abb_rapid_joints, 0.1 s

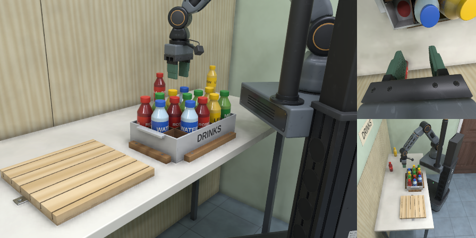R joints -64 30 106 0 44 26, 259 400 183, 0 0 -100, -61 79 0, 48. Torso joints 572. Base. Camera -778 630 388, 92 -21 -33, -21 -98 4
MoveAbsJ [-63.5,30.0,106.2,-0.1,43.7,26.2], vmax, fine, tool0;
g_MoveTo 48.0;
Set_torso [572.1];
Set_base [0.0,0.0,0.0];

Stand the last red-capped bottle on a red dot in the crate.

MoveAbsJ [-58.0,35.1,97.7,-0.3,47.0,20.9], vmax, fine, tool0;
Set_base [0.2,0.0,0.0];
